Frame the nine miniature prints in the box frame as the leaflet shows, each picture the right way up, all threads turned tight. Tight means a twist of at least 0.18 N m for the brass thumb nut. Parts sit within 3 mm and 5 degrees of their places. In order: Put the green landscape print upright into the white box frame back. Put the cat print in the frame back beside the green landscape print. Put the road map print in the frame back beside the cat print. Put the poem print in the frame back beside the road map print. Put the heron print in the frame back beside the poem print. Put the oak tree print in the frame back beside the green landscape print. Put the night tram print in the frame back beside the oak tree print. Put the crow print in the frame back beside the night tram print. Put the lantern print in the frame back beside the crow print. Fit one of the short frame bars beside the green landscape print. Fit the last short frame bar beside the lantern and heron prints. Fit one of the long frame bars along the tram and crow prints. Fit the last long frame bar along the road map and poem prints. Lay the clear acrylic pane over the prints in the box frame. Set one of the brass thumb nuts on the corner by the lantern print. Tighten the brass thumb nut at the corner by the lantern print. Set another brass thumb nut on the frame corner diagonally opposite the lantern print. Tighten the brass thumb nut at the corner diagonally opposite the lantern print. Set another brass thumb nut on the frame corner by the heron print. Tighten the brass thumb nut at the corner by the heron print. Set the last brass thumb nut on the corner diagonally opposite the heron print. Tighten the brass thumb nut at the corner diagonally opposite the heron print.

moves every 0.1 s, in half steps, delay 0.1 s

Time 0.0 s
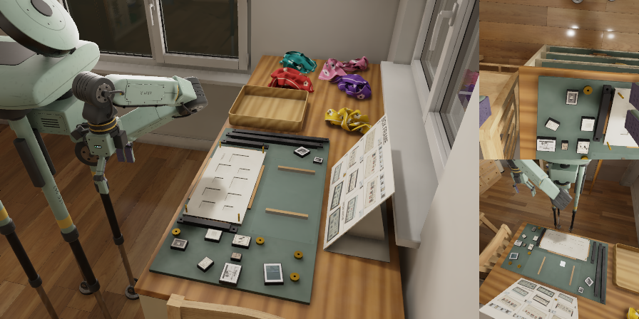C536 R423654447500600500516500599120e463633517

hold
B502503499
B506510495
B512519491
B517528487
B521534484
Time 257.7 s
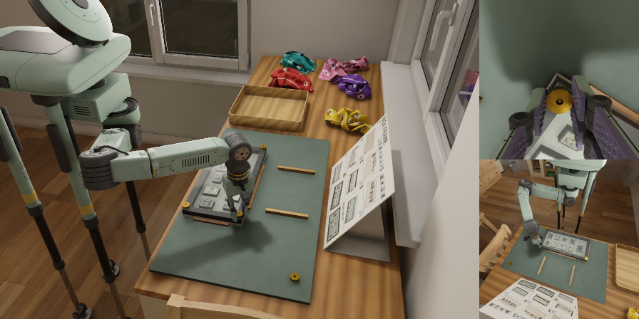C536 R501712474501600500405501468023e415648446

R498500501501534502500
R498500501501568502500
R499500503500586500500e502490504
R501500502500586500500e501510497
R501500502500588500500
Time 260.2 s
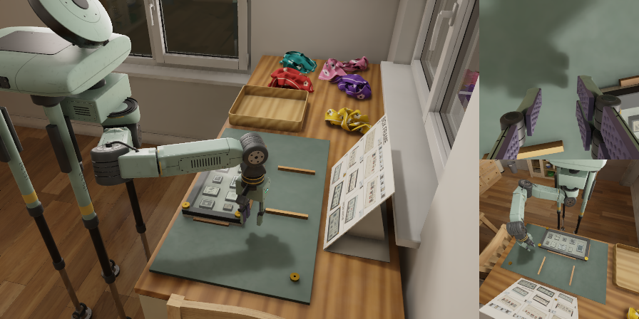C536 R513704458499600501407499537035e422646448

R572502401497408499500
R572502403497412499500
R570502406497414499500
R567500412497418499500
R556504425497432497500
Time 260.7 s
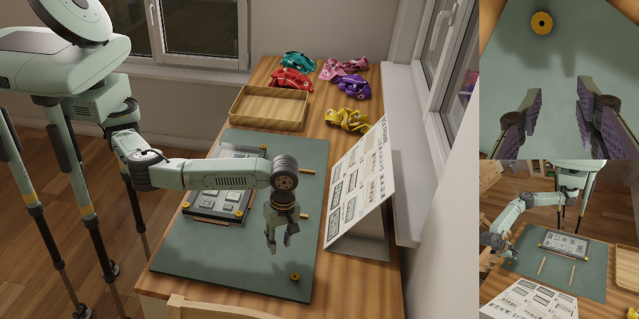C536 R531705433499600501408500460035e442654453

R544508443497448497500
R535512453497458497500
R524516469497472499500
R513522484497486499500
R504520494
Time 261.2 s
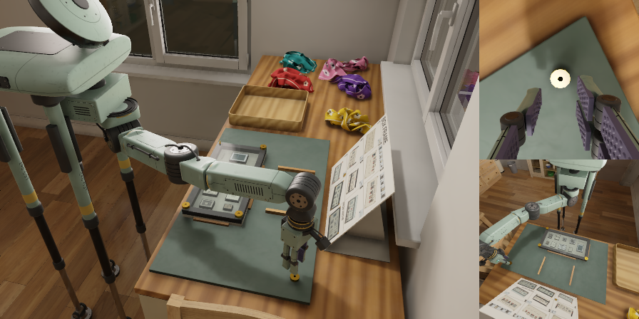C536 R540708422500600501431501428035e463659467

R501510497
R502504499
hold
R500502500
R500502500
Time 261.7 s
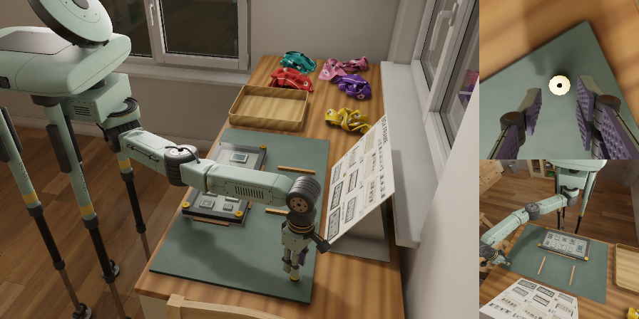C536 R540710421500600500431500428035e463661466

hold
hold
R500512500
R498526501
R498536501
R498538501
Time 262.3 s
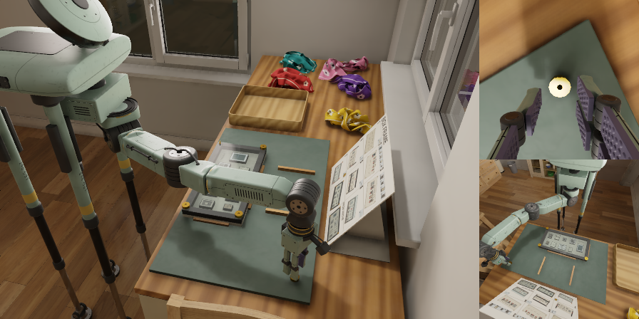C536 R540713421500600500431500428035e462662465

R498534501
R499526498
R500516500
R501508502
hold
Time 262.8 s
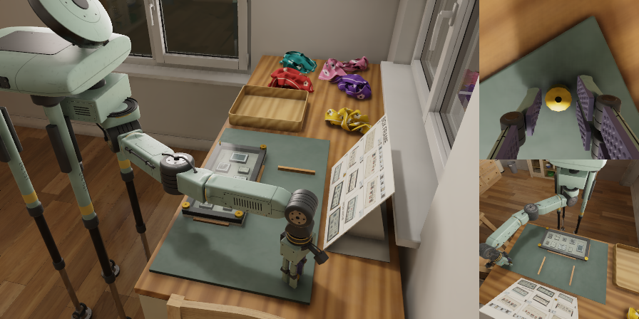C536 R540720421500600500431500428035e460665463

hold
R500500500500500500483
hold
hold
hold
